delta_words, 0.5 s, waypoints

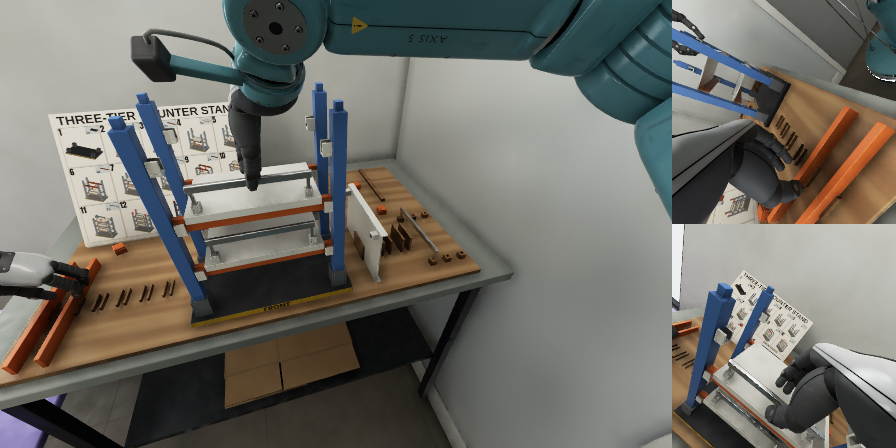R -116 175 339, -15 99 0, -32 -5 95, 27, tips 15 26 124, 21 68 125, 5 68 125. L -490 400 314, -9 94 33, -96 0 -27, 25, tips 15 -27 124, 21 -67 125, 4 -67 125. Base. Head -16 38. Camera 1279, 0 61 79, 100 0 0

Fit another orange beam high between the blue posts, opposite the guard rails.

R right 40 up 79 away 19 tipnear 1 cw 17 tipleft 7 open 1t500500500m500500500 L right 0 close 1t500500500i500500500m500500500
